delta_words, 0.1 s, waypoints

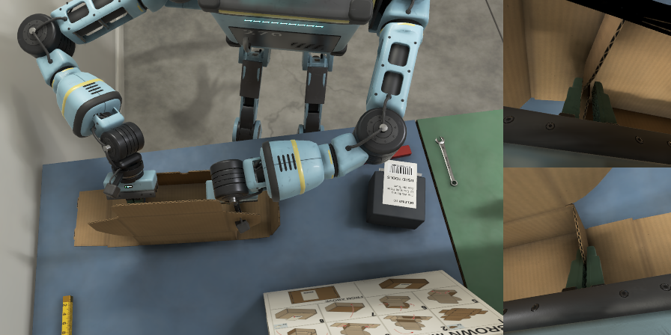R -299 1059 318, 3 79 -61, -100 0 -5, 2. L -70 1059 367, -2 99 15, -100 -1 -6, 16. Base. Camera 1098, -2 92 39, 100 3 0

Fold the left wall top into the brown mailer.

R down 17 away 1 tipaway 1 close 2 L left 1 up 5 near 1 cw 1 B500500500
